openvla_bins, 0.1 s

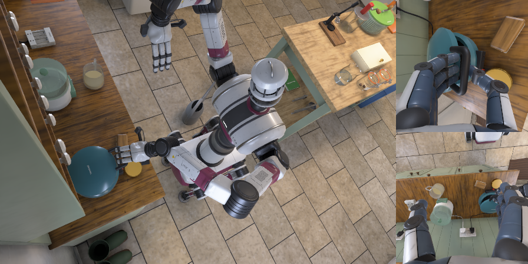R -158 -286 962, -29 37 88, 45 87 -22, 126, tips 0 -75 145, 23 74 147, 0 74 147, -23 74 147. L -309 94 1122, -85 18 50, 50 -6 86, 13, tips 0 17 145, 23 -14 146, 0 -13 146, -23 -14 146. Camera 1261, 29 -37 -88

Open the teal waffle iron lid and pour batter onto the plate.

128 128 128 128 128 128 255 128 128 128 128 128 128 128 128 128 128 128 128 127 125 112 125 122 130 34 128 129 128 128 128 128 128 128 128 128 128 128
